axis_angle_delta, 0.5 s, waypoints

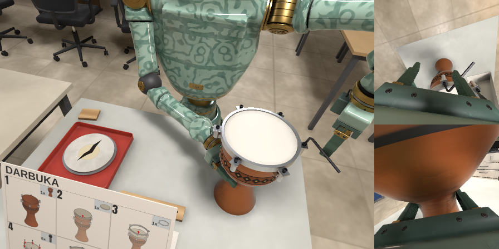R 486 222 129, 63 77 -11, 77 -63 0, 82. L 477 382 335, -2 -1 -100, 87 -50 -1, 80. Base. Camera 895 110 732, -68 -12 -72, -23 97 5

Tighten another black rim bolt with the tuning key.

right position: 0.0 0.0 0.0; rotation: 0.34 -0.23 0.91 0.1; gripper: 7.2
left position: -4.3 -8.9 0.0; rotation: 0.37 -0.92 -0.11 0.6; gripper: 8.0
base: 0.0 0.0 0.0
